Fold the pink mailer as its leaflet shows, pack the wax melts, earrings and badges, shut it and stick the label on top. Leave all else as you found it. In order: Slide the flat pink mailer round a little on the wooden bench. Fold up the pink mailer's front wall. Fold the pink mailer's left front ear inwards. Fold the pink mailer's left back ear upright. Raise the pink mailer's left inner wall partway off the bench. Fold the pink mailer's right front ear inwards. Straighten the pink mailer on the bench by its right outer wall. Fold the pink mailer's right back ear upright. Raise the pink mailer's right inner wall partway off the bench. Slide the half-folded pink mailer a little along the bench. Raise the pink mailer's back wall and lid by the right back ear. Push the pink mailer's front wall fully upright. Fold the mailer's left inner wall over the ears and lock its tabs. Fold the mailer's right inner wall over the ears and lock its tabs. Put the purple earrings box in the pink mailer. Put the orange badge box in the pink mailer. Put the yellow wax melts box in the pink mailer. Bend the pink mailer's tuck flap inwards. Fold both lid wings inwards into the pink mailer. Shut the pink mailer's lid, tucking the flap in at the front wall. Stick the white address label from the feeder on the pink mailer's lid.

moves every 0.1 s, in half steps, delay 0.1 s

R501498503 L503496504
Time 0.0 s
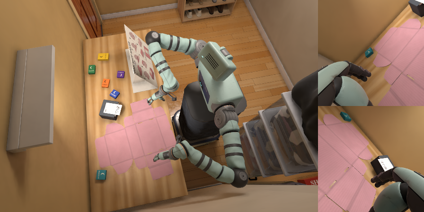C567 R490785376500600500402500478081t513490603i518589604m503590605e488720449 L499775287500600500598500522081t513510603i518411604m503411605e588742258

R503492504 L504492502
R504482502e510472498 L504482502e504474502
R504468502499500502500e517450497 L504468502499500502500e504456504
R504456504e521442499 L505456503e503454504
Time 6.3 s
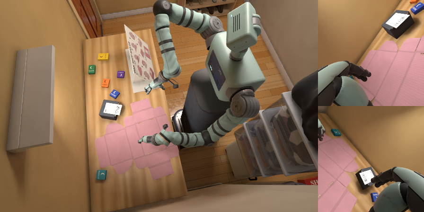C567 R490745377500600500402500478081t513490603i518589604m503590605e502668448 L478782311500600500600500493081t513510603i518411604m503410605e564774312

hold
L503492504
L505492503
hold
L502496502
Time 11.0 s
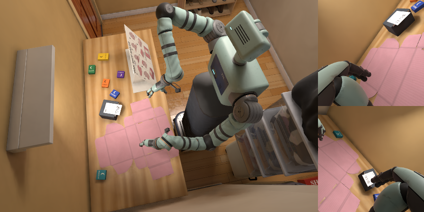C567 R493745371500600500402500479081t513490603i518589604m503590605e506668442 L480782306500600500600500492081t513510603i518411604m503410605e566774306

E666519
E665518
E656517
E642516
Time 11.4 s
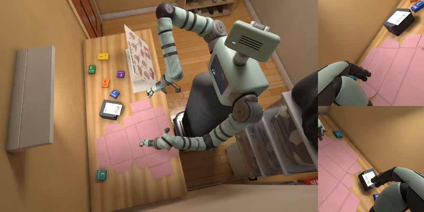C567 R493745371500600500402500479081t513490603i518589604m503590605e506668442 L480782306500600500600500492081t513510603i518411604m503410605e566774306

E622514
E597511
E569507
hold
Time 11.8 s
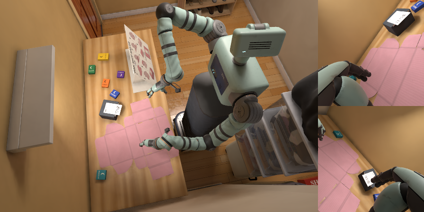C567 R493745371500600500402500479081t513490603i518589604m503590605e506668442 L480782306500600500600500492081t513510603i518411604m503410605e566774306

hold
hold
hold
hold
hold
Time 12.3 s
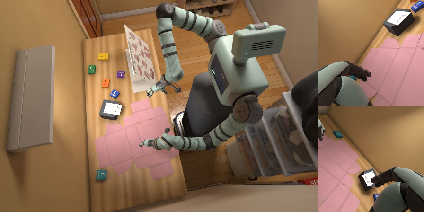C567 R493745371500600500402500479081t513490603i518589604m503590605e506668442 L480782306500600500600500492081t513510603i518411604m503410605e566774306

hold
R502496502 L502494502
R502484502e505482497 L502484502e503482480
R504468503e509458493 L502468502e507458463
R504456501e511446493 L504456501e510442459
R504456501e507448493 L504456501e510438457
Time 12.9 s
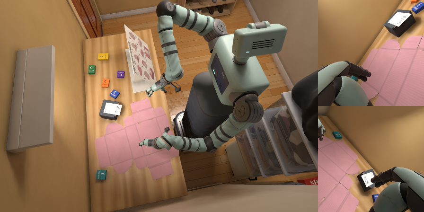C567 R493741371500600500402500480081t513490603i518589604m503590605e508660442 L479777306500600500600500492081t513510603i518411604m503410605e567766299

R502466500e505456493 L504464503e510440457
R500480502e503472492 L502480502e508454457
R500494502 Le504476468
hold
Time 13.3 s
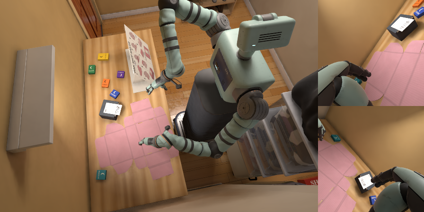C567 R493734371500600500402500479081t513490603i518589604m503590605e508653440 L480771306500600500600500492081t513510603i518411604m503410605e569756291

hold
hold
hold
B501500506
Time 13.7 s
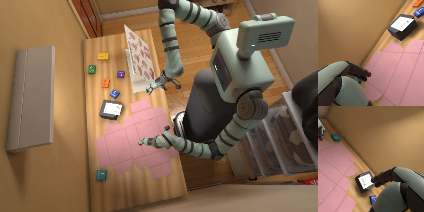C567 R492735371500600500402501479081t513490603i518589604m503590605e509654440 L480771306500600500600500492081t513510603i518411604m503410605e569756290

B505500520
B509500538
B512500550
B513500554
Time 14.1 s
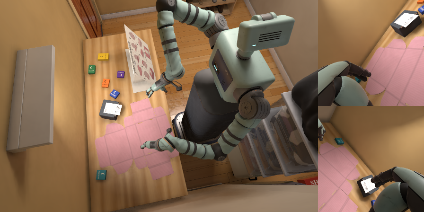C567 R492734365500600500404500473081t513490603i518589604m503590605e503654435 L484771299500600500600500498081t513510603i518411604m503410605e573756289

B512500550
B509501538
B504501520
hold
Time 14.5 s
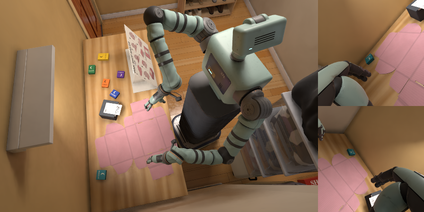C567 R491735347501600501409501459081t513490603i518589604m503590605e492653419 L492772281500600500599500514081t513510603i518411604m503410605e584756285

hold
hold
hold
hold
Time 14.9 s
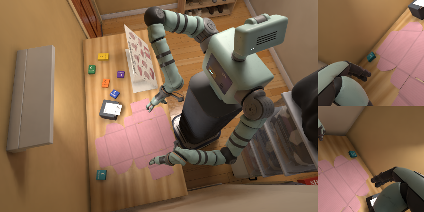C567 R493734348500600500409500459081t513490603i518589604m503590605e492654419 L494771281500600500599501514081t513510603i518411604m503410605e584756286

hold
hold
R505496504
hold
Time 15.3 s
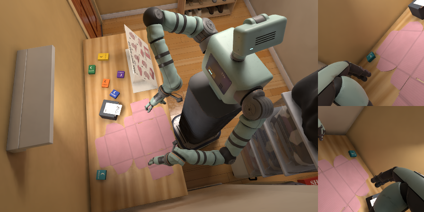C567 R491735347500600501409501459081t513490603i518589604m503590605e492654419 L493771281500600500599500514081t513510603i518411604m503410605e584756285

hold
E492500
E473497
E445494
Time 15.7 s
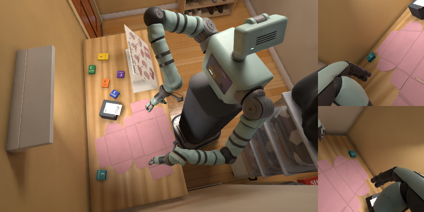C567 R492735348500600500409500459081t513490603i518589604m503590605e492654419 L494771281500600500599500514081t513510603i518411604m503410605e584756285

E415490
E388486
E365483
E349481
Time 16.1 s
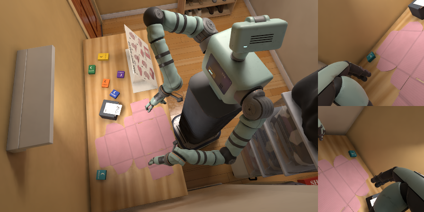C567 R492735347500600501409501459081t513490603i518589604m503590605e492654419 L493771281500600500599500514081t513510603i518411604m503410605e584756286

E340480
E338480
E344481
E357483
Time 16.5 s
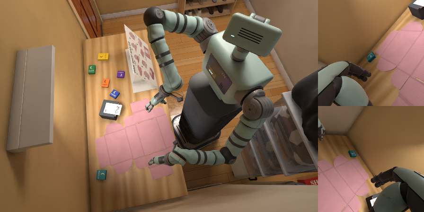C567 R492735348500600501409500459081t513490603i518589604m503590605e492654419 L493771281500600500599500514081t513510603i518411604m503410605e584756285

E378485
E404488
E434492
hold
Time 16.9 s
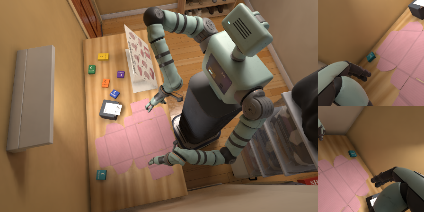C567 R492735348500600501409500459081t513490603i518589604m503590605e492654419 L493771281500600500599500514081t513510603i518411604m503410605e584756285

hold
hold
hold
hold
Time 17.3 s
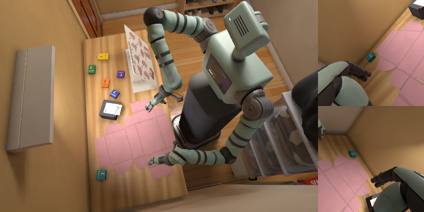C567 R492735348500600501409500459081t513490603i518589604m503590605e492654419 L493771281500600500599500514081t513510603i518411604m503410605e584756285

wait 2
R503498503
R510504500499502494500
R523516497496504483500
R541528493491506467500e483530502
R560538489488512452500e477542503
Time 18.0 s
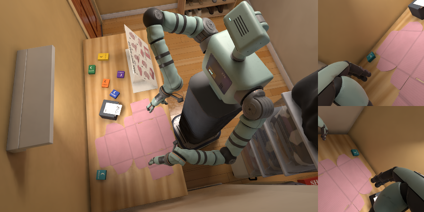C567 R496738347510600498408508461081t513490603i518589604m503590605e490657419 L493771281500600500599500514081t513510603i518411604m503410605e584756285

R579540485485518437500e470558506
R597534478482522422500e467572511
R607518470479532407500e466590517
R609496460478542395500e466604523
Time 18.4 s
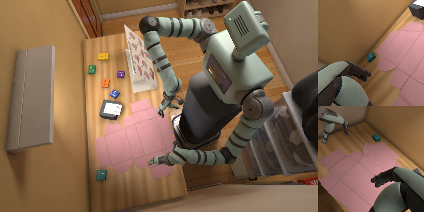C567 R513745342549586486415543469081t513490603i518589604m503590605e485667420 L493771281500600500599500514081t513510603i518411604m503410605e584756286

R597470452479552383500e474612525
R570444444479562372500e480622536
R526422436481572363500e488636545
R474396433483580355500e503636542
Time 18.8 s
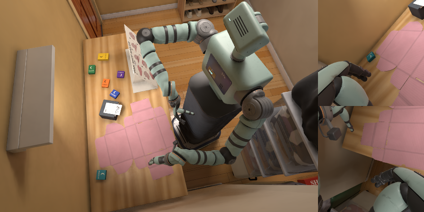C567 R535735328581506442480596482081t513490603i518589604m503590605e479697426 L493771281500600500599500514081t513510603i518411604m503410605e584756285

R422378434480586348500e513624536
R377368446479586346500
R339384471477582345500
R314422500477578345500
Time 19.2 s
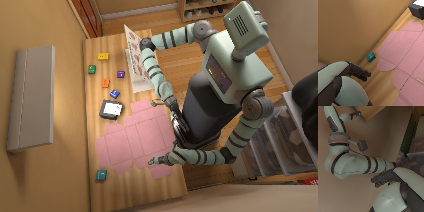C567 R511707313497444418563563454081t513490603i518589604m503590605e483719432 L493771281500600500599500514081t513510603i518411604m503410605e584756285

R305474531479574344500
R313528559479570346500e539584507
R337574581479566352500e541578507
R371604593481564361500e543572507
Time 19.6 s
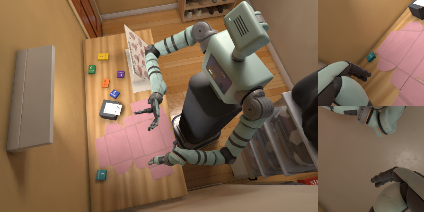C567 R467707322413494451549476416081t513490603i518589604m503590605e490736434 L493771281500600500599500514081t513510603i518411604m503410605e584756286

R411622599485560372500e544564506
R446630599489554383500e543558507
R477632597495550392500e543552509
R500628592501544404500e543546511
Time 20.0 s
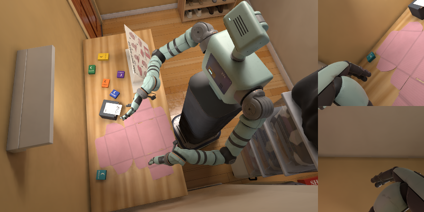C567 R450733342426564481482454413081t513490603i518589604m503590605e497746436 L493771281500600500599500514081t513510603i518411604m503410605e584756286

R518616584502538416500
R526600575503532431500
R531580564506526444500
R528558551506518456500
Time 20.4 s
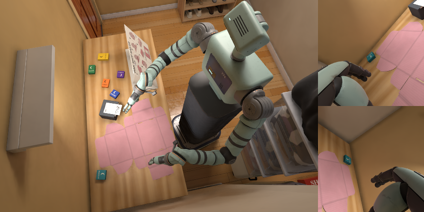C567 R455763362481598497434485427081t513490603i518589604m503590605e508757440 L493771281500600500599500514081t513510603i518411604m503410605e584756286

R521538535504512472500
R512518519503508484500
R507504508
hold
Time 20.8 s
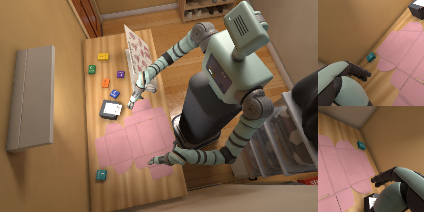C567 R459771369500600500427500432081t513490603i518589604m503590605e510758442 L493771281500600500599500514081t513510603i518411604m503410605e584756286

hold
hold
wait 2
R502494502
hold
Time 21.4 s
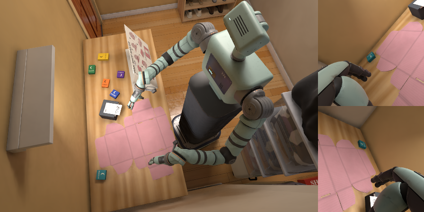C567 R460771369500600500427500432081t513490603i518589604m503590605e510758442 L493771281500600500599500514081t513510603i518411604m503410605e584756286

hold
hold
R504502501e498506500 L502502502e502498490
R504518501e492514507 L502518502e506502473
R502534502e487526513 L502534500e510510463
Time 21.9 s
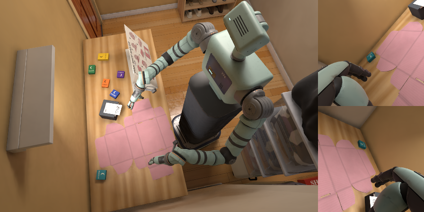C567 R460772369500600500427500432081t513490603i518589604m503590605e510760443 L493772281500600500599500514081t513510603i518411604m503410605e585756283

R500542502e484532515 L502542500e508516463
R500538500e481530514 L502538500e506514462
R502524500e479522514 L502524500e504506462
R502508502e481504514 L502508502e503490468
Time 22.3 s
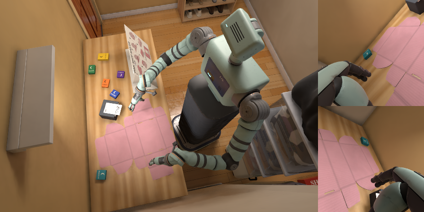C567 R460780369500600500426500432081t513490603i518589604m503590605e507765445 L493781281500600500599500514081t513510603i518411604m503410605e586759277

Re490494510 L502496502e500484482
hold
R504496501
hold
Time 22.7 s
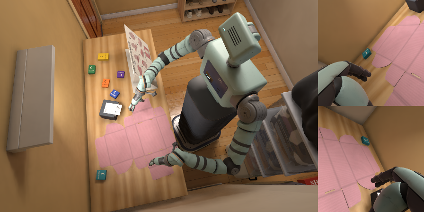C567 R460782369500600500426500432081t513490603i518589604m503590605e505765447 L493782281500600500599500514081t513510603i518411604m503410605e587757272

hold
Li499500500m500504500
Li498500500m500524497
Li496500500m501545480
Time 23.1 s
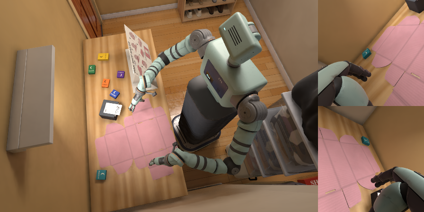C567 R460782369500600500427500432081t513490603i518589604m503590605e505765447 L493782281500600500599500514081t513510603i518411604m503411605e587757272

Li496500500m501544466
Lm501526463
Lm500509480
Lm501502493
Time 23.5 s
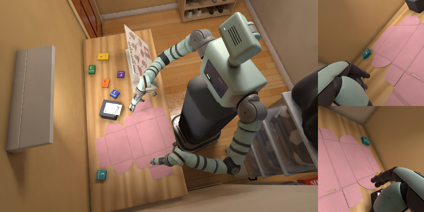C567 R460782369500600500427500432081t513490603i518589604m503590605e505765447 L493782281500600500599500514061t513510603i513412604m505462569e587757272

Lm501501495
R502502502 L500502502500502500500
R502540502 L490536510500512500500
R502582502 L475576519500526500500m500500499
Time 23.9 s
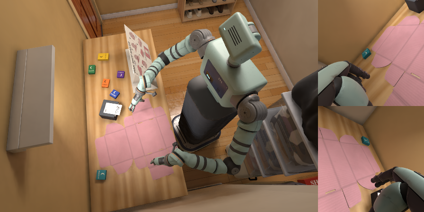C567 R460783369500600500427500432081t513490603i518589604m503590605e506766448 L493784281500600500599500512060t513511603i513412604m506463563e586758273

R502602502 L473598521500532500500
R502604502 L475602519500530500500
R502604500 L485604513500520502500
R502598500 L494602507500510502500
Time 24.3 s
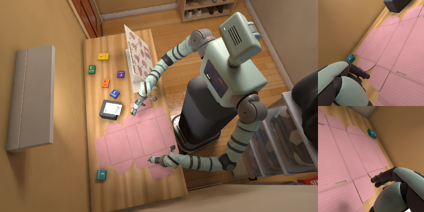C567 R460806369500600500427501432081t513490603i518589604m503590605e513772448 L487806285501600500600499490060t513511603i513412604m506463562e583763280

R503568503 L502572502
R503532503 L502534500
R502510502 L502510500
L502500502
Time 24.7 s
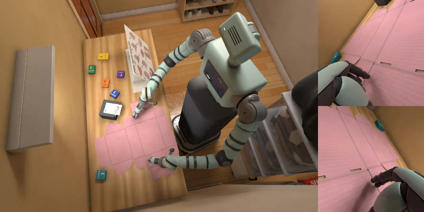C567 R460819369500600500427500432081t513490603i518589604m503590605e515773448 L486819286500600500599500488060t513511603i513412604m506463562e582766283

hold
hold
R502498500 L502498500
R502500500 L502502500
